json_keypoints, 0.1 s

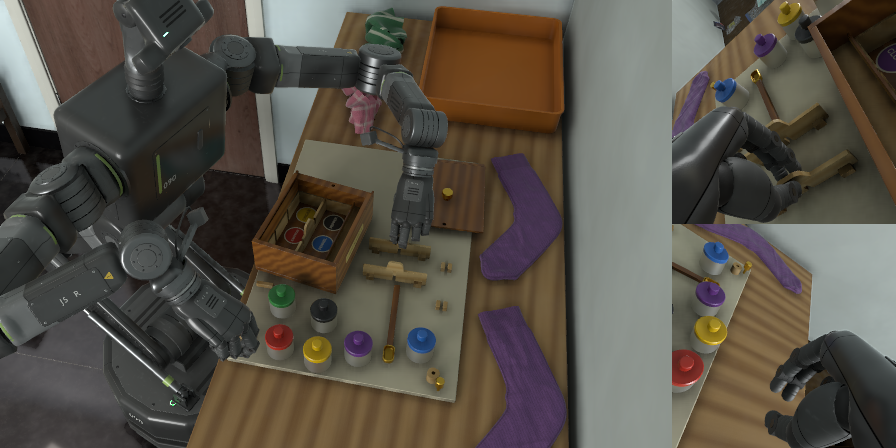R 431 -258 163, 1 0 -100, 99 15 1, 16, tips 15 31 124, 23 62 125, 6 62 126, -10 41 66, -21 39 59. L 514 153 62, 0 0 -100, -35 94 0, 3, tips 15 -37 124, 24 -54 126, 7 -55 126, -10 -40 66, -22 -39 60. Camera 867 -646 1074, -35 56 -75, 85 53 0
{"right": {"points": [430.1, -257.6, 283.3, 413.1, -260.8, 163.3, 448.6, -255.4, 163.4], "thumb": [14.6, 31.2, 124.4], "index": [23.4, 62.4, 125.0], "middle": [6.4, 61.9, 125.6], "ring": [-10.2, 40.7, 66.3], "little": [-21.1, 38.9, 59.3]}, "left": {"points": [514.7, 153.3, 182.2, 510.3, 164.4, 62.3, 518.4, 142.6, 62.2], "thumb": [15.2, -36.7, 124.4], "index": [23.7, -54.4, 125.7], "middle": [6.6, -55.4, 125.6], "ring": [-10.1, -40.2, 66.0], "little": [-21.5, -38.9, 59.9]}}

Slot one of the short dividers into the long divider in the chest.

{"right": {"points": [430.0, -257.6, 283.4, 413.0, -260.8, 163.3, 448.5, -255.4, 163.5], "thumb": [14.6, 31.3, 124.3], "index": [23.4, 62.5, 125.0], "middle": [6.4, 62.0, 125.5], "little": [-20.7, 39.0, 59.5]}, "left": {"points": [515.6, 152.9, 184.2, 511.7, 162.7, 64.2, 518.8, 143.6, 64.1], "thumb": [16.2, -52.7, 119.4], "index": [22.7, -51.4, 123.7], "middle": [5.6, -48.4, 122.6], "ring": [-10.0, -40.2, 63.0], "little": [-20.5, -38.9, 57.9]}}
